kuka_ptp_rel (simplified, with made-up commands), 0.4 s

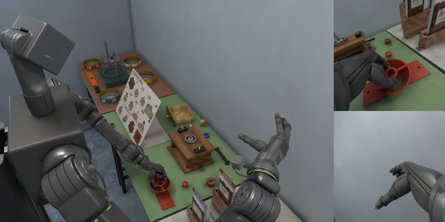R joints 25 38 19 109 98 -54 34, 523 -288 620, 26 96 -6, 89 -21 41, 81, tips 13 -10 103, 18 89 104, 3 90 105, -11 90 102, -24 88 86. L joints 24 48 -77 97 -5 -27 97, 401 129 49, -3 -41 -91, -100 6 0, 18, tips 13 -18 104, 12 -60 105, 6 -37 57, -8 -34 51, -17 -33 46. Torso joints 865. Base. Camera 112 -697 1058, 31 76 -57, 91 -41 -5

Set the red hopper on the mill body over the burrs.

L: PTP_REL {A1 0.74, A2 1.02, A3 -0.31, A4 1.91, A5 1.14, A6 -1.01, A7 -0.46}
L: GRIP(4.0)
L: SET_thumb({thumb_x -0.2, thumb_y 8.7, thumb_z 2.1})
L: SET_index({index_x -0.5, index_y -8.6, index_z 2.3})
L: SET_middle({middle_x 0.0, middle_y -1.0, middle_z -1.4})
L: SET_ring({ring_x 0.1, ring_y -0.8, ring_z -1.7})
L: SET_little({little_x -0.3, little_y -1.1, little_z -0.7})
